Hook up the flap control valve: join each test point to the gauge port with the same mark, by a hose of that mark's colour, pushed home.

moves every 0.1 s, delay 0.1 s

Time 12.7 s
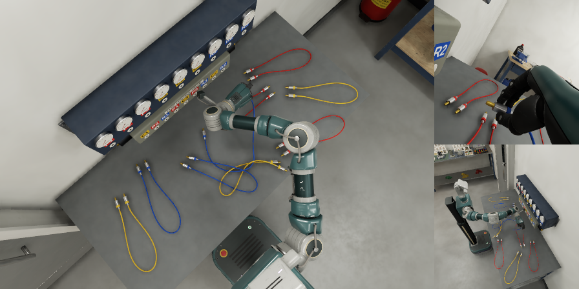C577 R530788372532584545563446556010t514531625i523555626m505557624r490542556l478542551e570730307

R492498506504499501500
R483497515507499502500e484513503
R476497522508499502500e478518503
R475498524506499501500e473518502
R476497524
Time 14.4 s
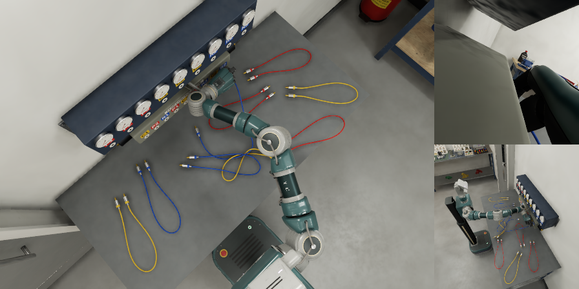C577 R513787390529580553564442551010t514531625i523555626m505557624r490543556l478542551e551742307

R495499500t508542479m499483491
R495500500i499476488
R493501500m495483490
R492501501
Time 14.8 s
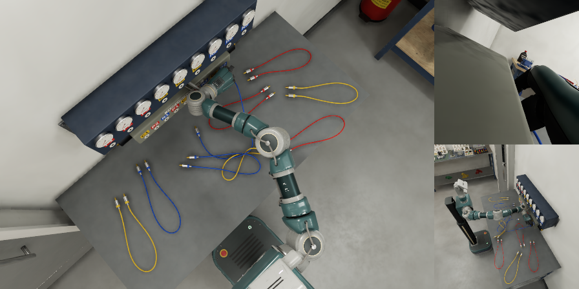C577 R513787390530579553564442551009t513532624i524555626m510557624r490543556l478542551e549742306

R493501500
R493501500t510541478m495482489
hold
hold
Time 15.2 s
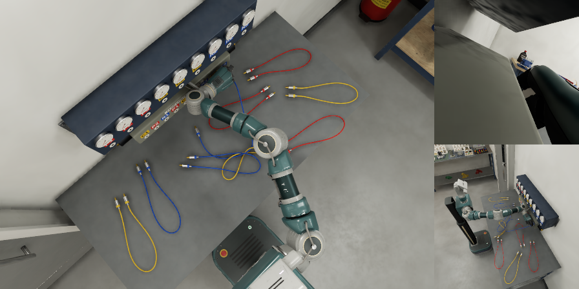C577 R512787391530579553564442550008t513532624i525555626m508557625r490543556l478542551e547743306

hold
hold
R497500499t506522492i497488495m500490495
R500500499t501500500i500499500m500499500
R500499499t500499500i500501500m500501500
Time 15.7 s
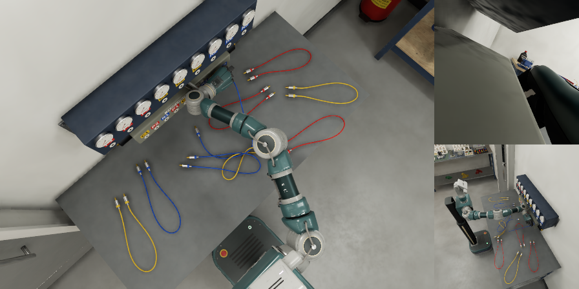C577 R511787391530579553564442551009t512532624i525555626m506557625r490543556l478542551e547743306

Rt500499500i500502500m499502500
R500499498t501499499i499502499m500502499
R502499497501500501500t501498499i499502499m500502499
R506499493505496503500t501494500i500510499m500508500r500499502l500499503
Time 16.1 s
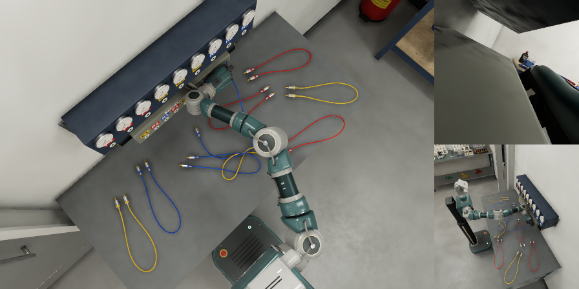C577 R511787391529579554564442551014t512530624i525559626m506560625r490543556l478542551e548742306

R510500489510492507500t502495501i500510500m500509501r500498506
R515501486515489514500t502498501i500507500m500505501r500499505l501498506
R516502486517488521500i499502500r500499503l500499503
R513502488516489527500t501501500r500500502
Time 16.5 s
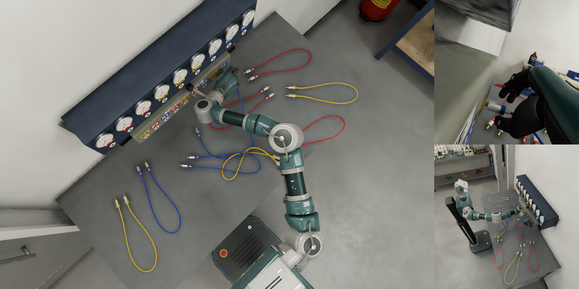C577 R515787388512573567566443550028t514525625i524568626m506568625r490541561l478540555e560739308

R510502491512492531500r500500502l500500502
R508502494508495533500r500500502
R507502496505497534500r500500502
R506502497502498534500r500500502l501500502
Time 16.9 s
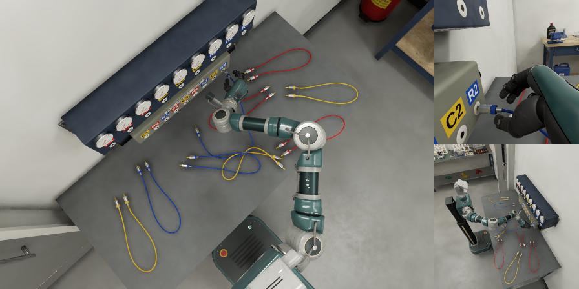C577 R517788386476559577580467550026t515526625i524568625m506567625r490541564l478540557e580741310

R505502498500499534500
R504502499498499534500
R503502499496500534500r500499501
R503502499495500533500
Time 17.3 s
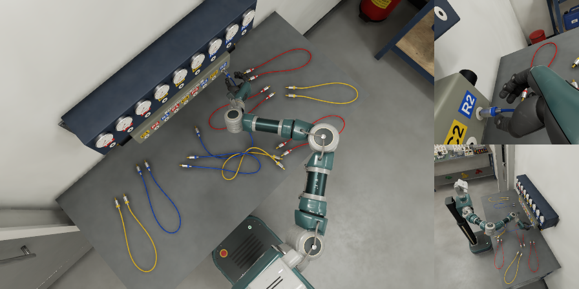C577 R518788386451542576586508551026t515526625i524568625m506567625r490541565l479540559e592745309

R503502498494500533500
R503503499493500533500
R502502499492500533500
R501502499492500533500
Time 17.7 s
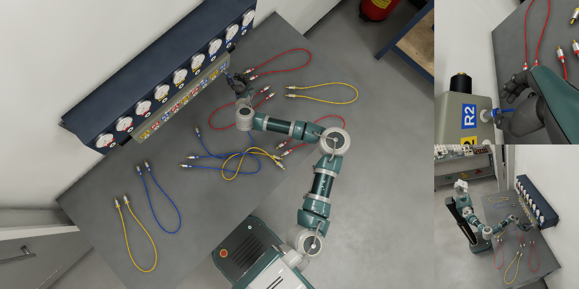C577 R519789386436523573572550548026t515526625i524568625m506567625r490540566l479540559e602750306

R501502499492500532500
R501502499492500528500
R501502499493500522500l500499501e510501495
R500500498496500512500
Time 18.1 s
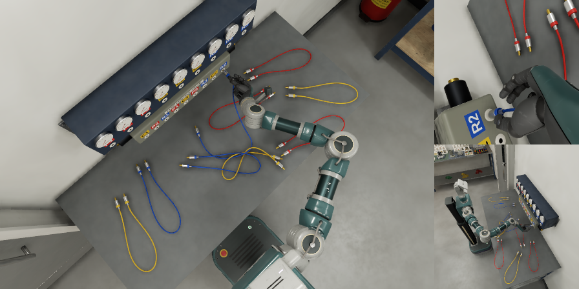C577 R519789386431503572545580540026t515526625i524568625m506567625r490540566l479540559e610754304

hold
R499499498
R499499499500500500500
Rl501500500
R499498498
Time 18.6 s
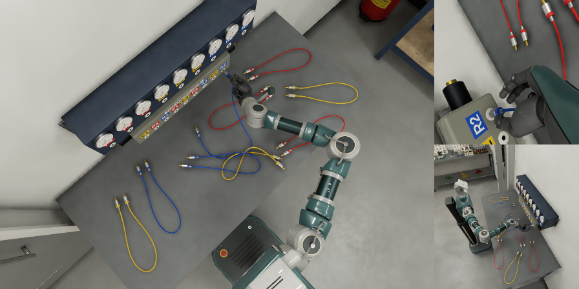C577 R519789386431500572539584538026t515526625i524568625m506567625r490540566l479539560e611753303

R497497498
R495497498
Rl500500499
hold
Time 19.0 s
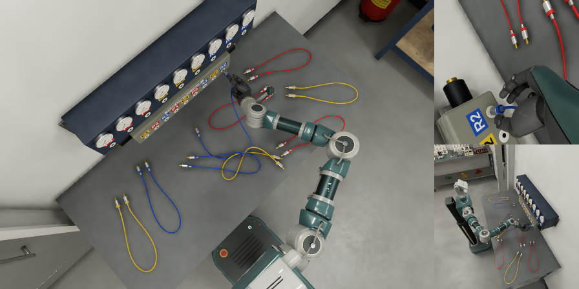C577 R518789385431500572539584538026t515526625i524568625m506567625r490540566l479539560e610753303

hold
Rt501508500i497493500m498492500
Rt501513500i498491500m498489500
Ri498491500m499489500
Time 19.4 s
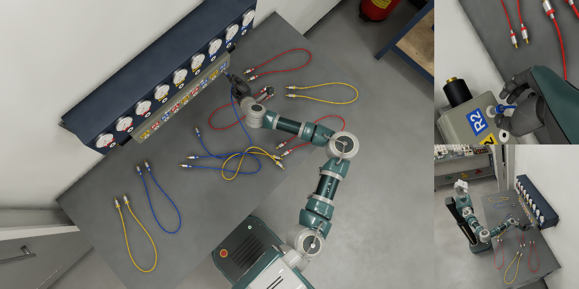C577 R518789385431500572539584538019t515530625i522564626m505563626r490540566l479539559e610753304

Ri500492500
hold
hold
hold
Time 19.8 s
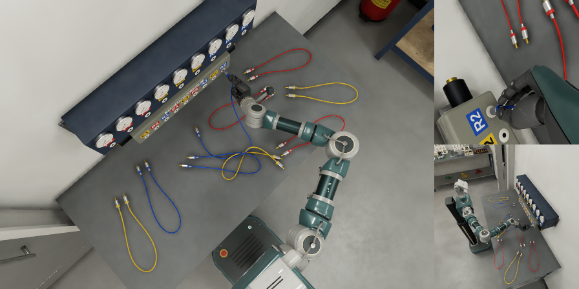C577 R518789385431500572539584538002t516538625i521555626m504555626r490540566l479539559e610753304

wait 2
R499499500t500501500m499498499
R498499502t499502500m499497499
R497498503t499503499m499497498
R496498504m500497499
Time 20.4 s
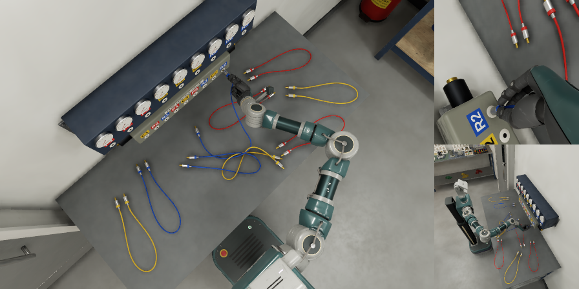C577 R517789386431500572539584538000t516539625i521555626m503554625r490540566l479539559e610753304

R494498504t499503498m501499499
R492498505m502501501
R490497505t498503498m503503503
R489497506m503506505
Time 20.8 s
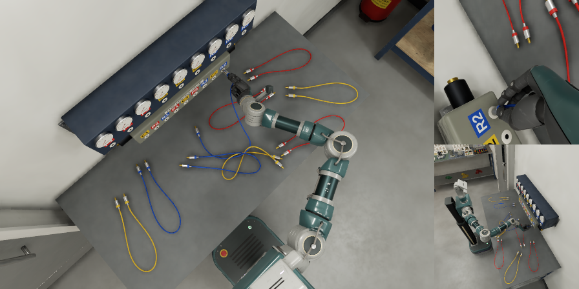C577 R517789387431500572540584537000t516539624i521554626m504552623r490540566l479539559e608753304

R488496507t496505499i499500499
R487496509
R486496510t496503500m497504504
R487496510t497504500i500498500m497507505
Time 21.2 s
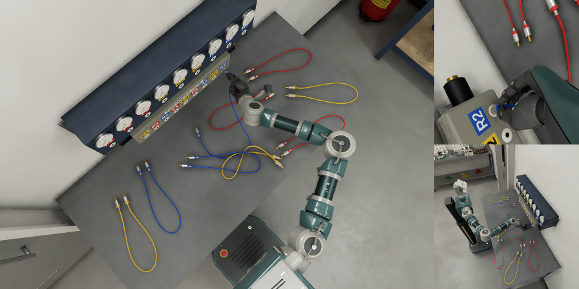C577 R516789388431501572540584537001t515538625i521555625m506551623r490540566l479539559e606753305

Rt498506499i500497500m496508505
R488495507t499507499i501495500m495509506
R492497504501500501500t500508498m496510506
R497499501t501507497m499510506
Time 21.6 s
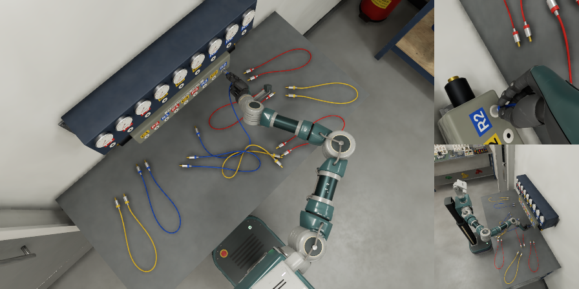C577 R516788388431501573540584537000t512540625i521553626m502552623r490540566l479539559e606753305

R500500499
R501501498
R500501498t500498500i498507501m503503503
Rt500496501i497510501m503503504
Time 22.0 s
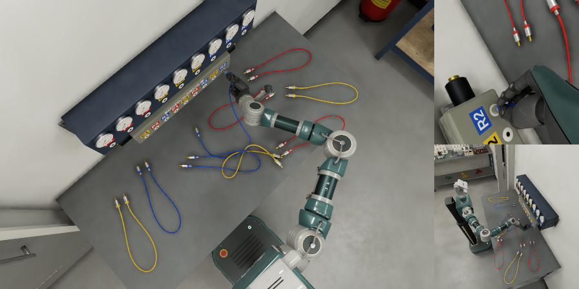C577 R516788387431500572539584538000t513541624i522553626m503554624r490540566l479539559e608753305

Rt500496501i496510501m503504504
Rt501498501i497504499m502505504
Rt501500500i501496499m500508504
Rt502496500i505498499m501509500
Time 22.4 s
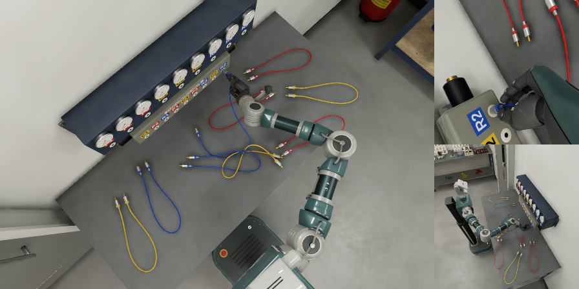C577 R516789387431500572539584537005t514537625i518561626m506553626r490540566l479539559e608753304

R500498501t501491499i504505499m501516498
Ri503507500m501517498
Ri501506500m500509499
Rt500497500m500501501
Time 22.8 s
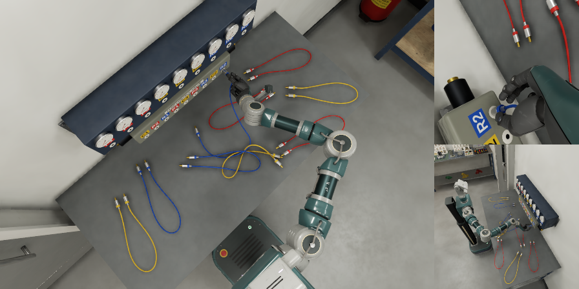C577 R516789388431500572539584537023t515529624i523565625m507569624r490540566l479539559e608753304

Rm500497501
R503498496
R509496492m500498500
R518493482500503499500r500501501
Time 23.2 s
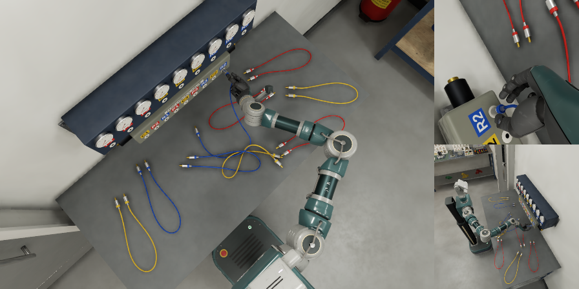C577 R517788387431500572539584537024t515527624i523566625m507567625r490540566l479539559e609753304

R525490469499507496500l500500501
R524489462497513493500
R516491464495521490500r500500499
R507494469493526488500r500499499e470487514
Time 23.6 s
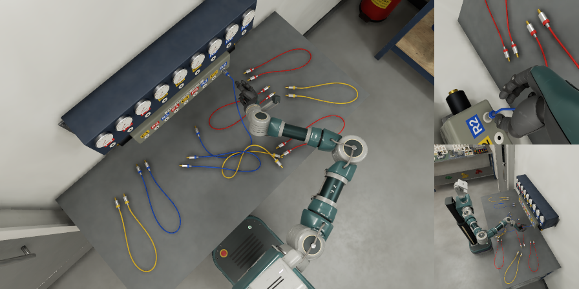C577 R527785376441506580549582530024t515527624i523566625m507566625r490541567l479539560e616753300

R502496472491528487500
R501496474489528488500
R500497475488529489500
R498498477487529491500
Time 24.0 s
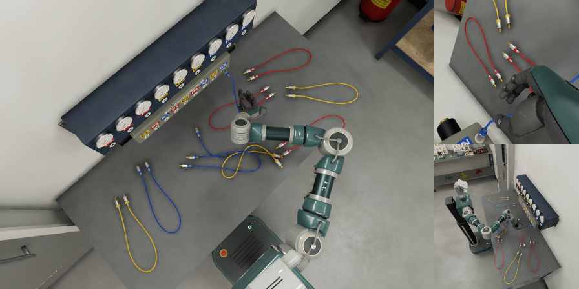C577 R530784366476524594567574498024t515527624i523566625m507566625r490540566l479539560e603748306

R495500478486529492500e450488509
R494500480485528494500e452479504
R494500481484528496500e454475500
R494500482484528499500e458476497
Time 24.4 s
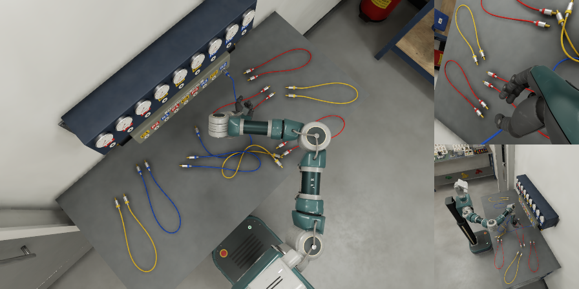C577 R530785358515543589566563458024t515527624i523566625m507566625r490540566l479539560e583743310

R493501483484528500500e459482496
R493502484485528502500e463485495
R493503485485528504500e468491495
R492503486486528506500e473498496
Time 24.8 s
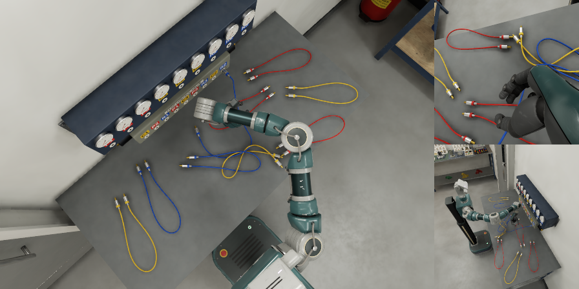C577 R528787351546560566542550425024t515527624i523566625m507566625r490540566l479539560e567734308

R492503487486527508500e478502497
R492505487487527509500e484504498
R492505488488527511500e491507500
R491506488490527512500e499512503
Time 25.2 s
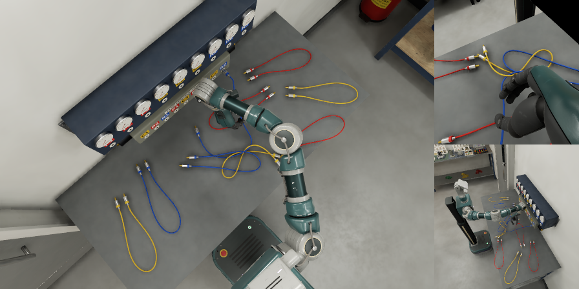C577 R526789345557575533504537407024t515527624i523566625m507566625r490540566l479539560e559734307

R491506488491527513500e508513504
R491506488493528514500e517511505
R491507488494528515500
R490508489496527515500
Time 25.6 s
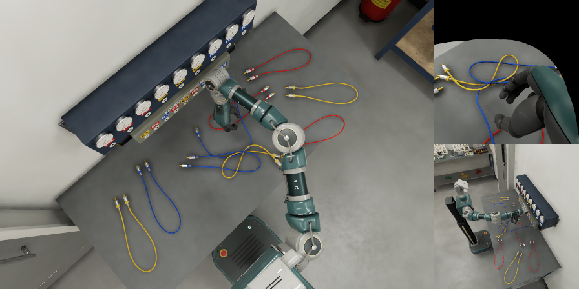C577 R521792340549587502463523410024t515527624i523566625m507566625r490540566l479539560e562737308

R489509489498527516500
R487509489500527516500
R486510489502528516500
R483511489504528515500
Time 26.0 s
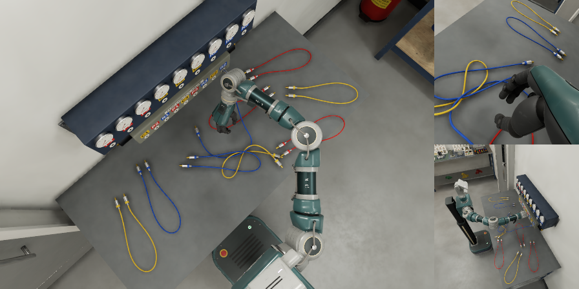C577 R516796336527595485429509430024t515527624i523566625m507566625r490540566l479539560e577740310

R480513490506528515500
R473516491506524513500
R464521494506517509500
R455524499504509505500e476505505
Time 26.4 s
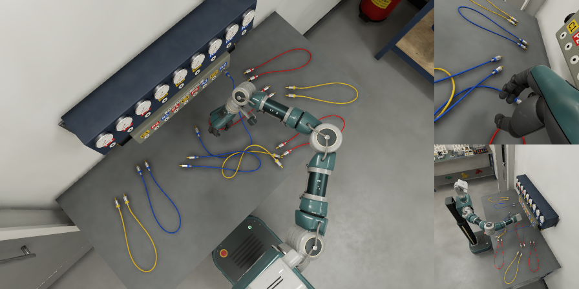C577 R506802333503599486408497460024t515527624i523566625m507566625r490540566l479539560e593743308

R450526507502504502500
R451523513501501501500
R457520517
R467515517
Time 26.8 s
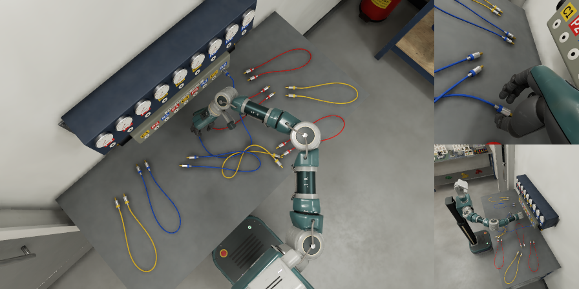C577 R487812337500599488406496465024t515527624i523566625m507566625r490540566l479539560e578746311

R477512515
R487508509
R494504503
hold
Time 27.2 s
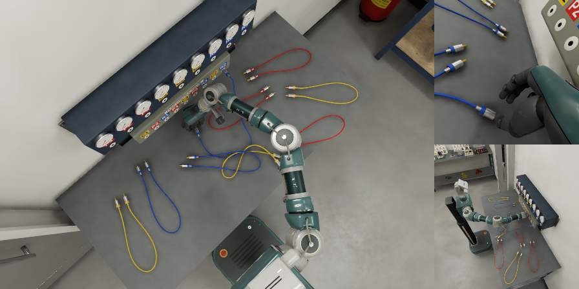C577 R478817342500599488407496465024t515527624i523566625m507566625r490540566l479539560e563752310

hold
hold
R504506494
R507513490
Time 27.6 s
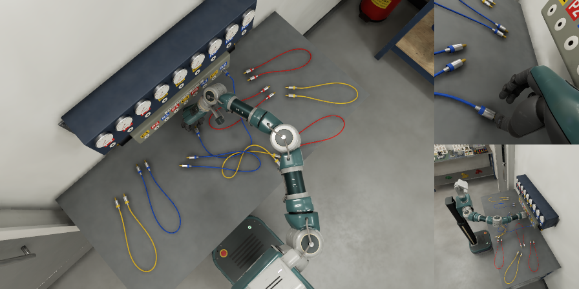C577 R478817342500599489407496465024t515527624i523566625m507566625r490540566l479539560e563752310

R507518490
R504518493501501500500
R502517496
R501515497
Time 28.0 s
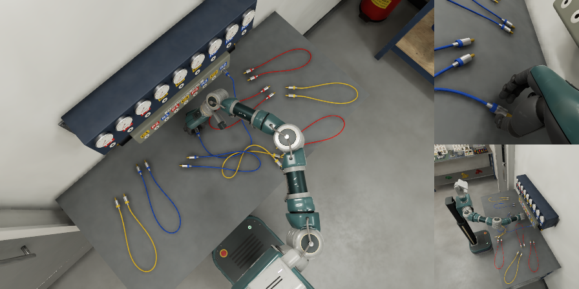C577 R480825339500599490406496466024t515527624i523566625m507566625r490540566l479539560e566754311

R500512498
R499508498
R500507498
hold
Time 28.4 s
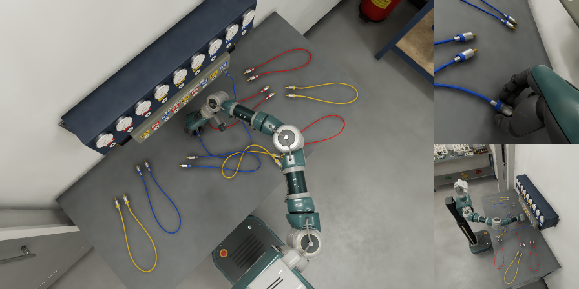C577 R480827339499599490406496466024t515527624i523566625m507566625r490540566l479539560e566756311

hold
Rt500504500i500495500m500495500
hold
Ri500495500m500495500
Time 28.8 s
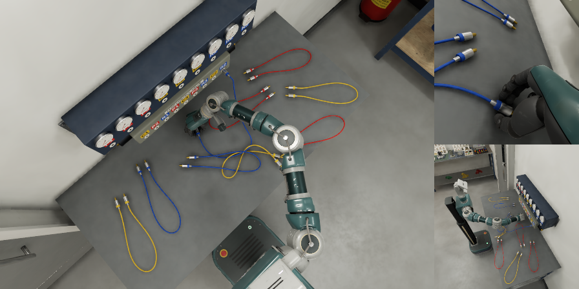C577 R480827340500600490406496466022t516527624i523564626m507564625r490540566l479539560e565756311

Rt499504500i500494500m500495500
Rt499505500i500495500m500495500
Ri500494500m500495500
Rt499506500i500494500m500495500
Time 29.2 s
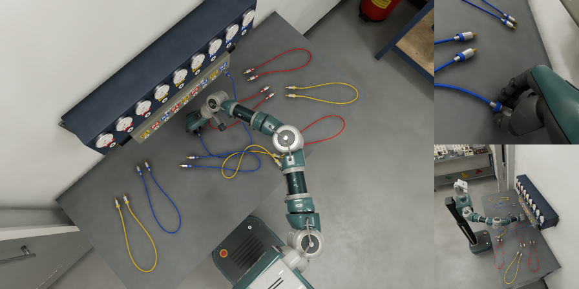C577 R480827340500600490406497466015t516528625i523557626m507558625r490540566l479539560e565756311

Rt499502500i500497500m500495500
Rt500513497i499495498m499496498r500500499l500500499
Rt501524492i498491495m499493495r500500497l501500497
Rt503533487i497488494m499490493
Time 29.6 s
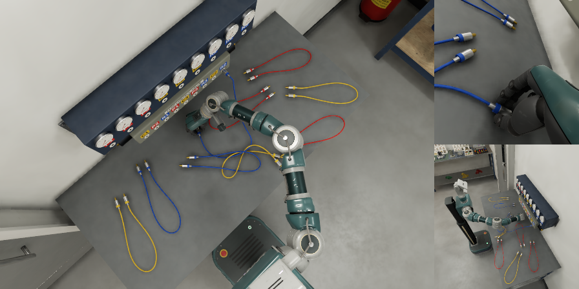C577 R480827340500600490406497466012t516528625i524554626m506555625r490540565l479539560e565756311

R501507498t503530488m499489494r500500497l501501497
R501503498t503530488i497486494m499487494r500500497l501500497
R501496497
R500488494499499500500t503529489r500500497l500500498
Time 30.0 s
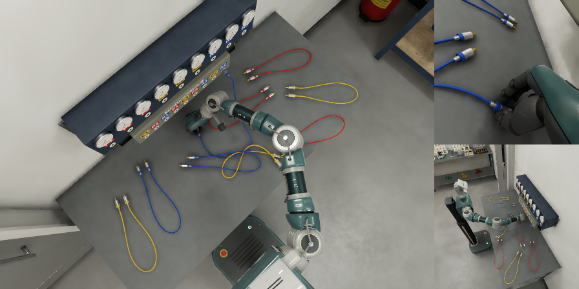C577 R480827340500599490406497465010t516530624i523555625m507556625r490540561l479539555e565756311

R499479489499498500500
R496479480500495500500r500501497l500500498
R493487468500490500500
R492500467500488500500m498487493l500501498
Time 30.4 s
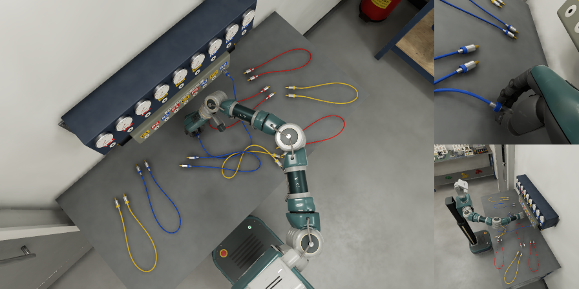C577 R479821335501599489408497461010t516530624i524555625m507556625r490540558l479539553e567752311

R495512477500491500500
R498517489500495500500r499501499
R500515495
R500508498r500501499l500501499
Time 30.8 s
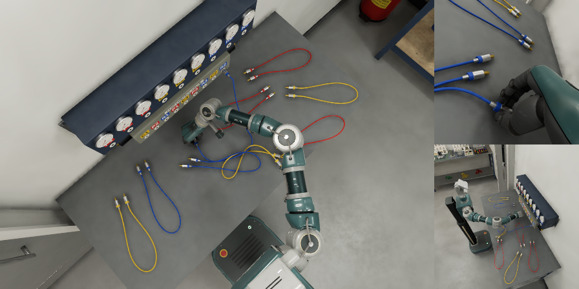C577 R477825327502599489413496451010t516531624i524555625m505555625r490541557l478540552e566753311

R500504498
hold
Rr500502499l500501500
hold
Rt502522493i498489496m500490495r500501500
Rt500508498i499496498m500496498r500499500
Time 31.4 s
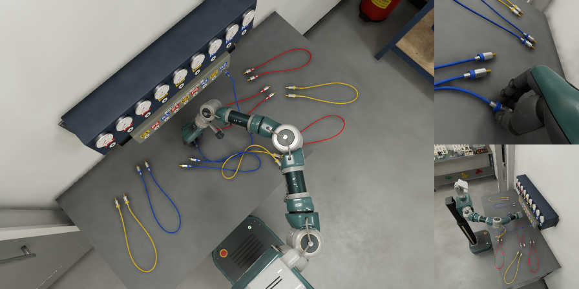C577 R477827327502599489413496451010t516531624i524555625m505555625r490543556l478542551e565755311

Rt500499500i500501500m500501500l500499500
Rt500499500r500499500
Rt500499500i500502500m500502500
Rt500499500i500502500m500502500
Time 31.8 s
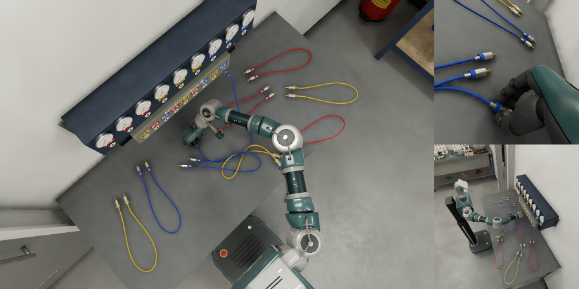C577 R477827327502599489413496451014t515528625i524557626m506557625r490542556l478541551e565755311

Rt500496500i500508500m500508500r500499502l501500501
Rt500494500i500511500m500510500r500499504l501499504
Rt500496500i500509500l501499503
Rr500499506l501499506
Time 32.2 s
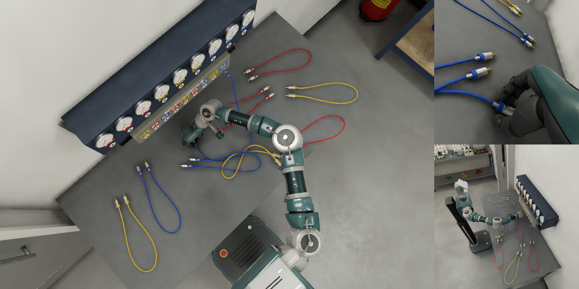C577 R477827327502599489413496451024t515525625i524564625m506564625r491541558l478541553e565755311

Ri500501500l500499504
Rm501501500r500500504l500499504
R501498499t500501500r500500502l500500502
R501493499r500500502
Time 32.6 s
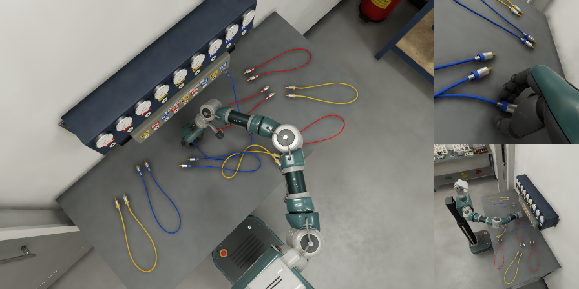C577 R477827327502599489413496451030t515523625i524568626m506568625r491540564l478539558e565755311

R500486499
R498479500t500502500
R497476503
R495476507
